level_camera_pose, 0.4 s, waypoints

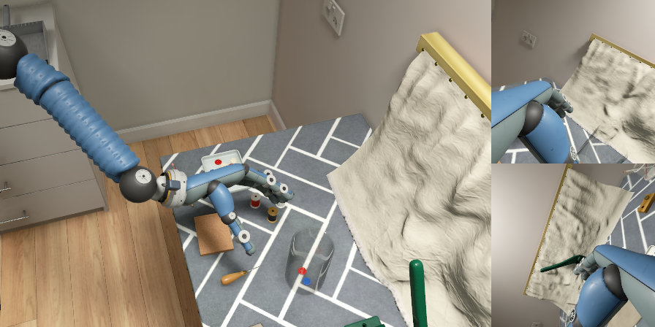R 41 781 105, 7 -7 99, 95 32 -4, 154, tips 26 -17 196, 37 167 199, 7 168 200, -22 168 194. L 69 934 598, 73 52 -44, -52 1 -85, 148, tips 27 12 198, 37 -162 200, 7 -162 199, -22 -163 194. Camera 1094, 2 77 64, 100 -2 0
R510695276507493599595532496154t500500500i500500500m500500500r500500500 L517734400573552456448501415148t500500500i500500500m500500500r500500500

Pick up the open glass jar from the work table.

L522737396571554455446500416148
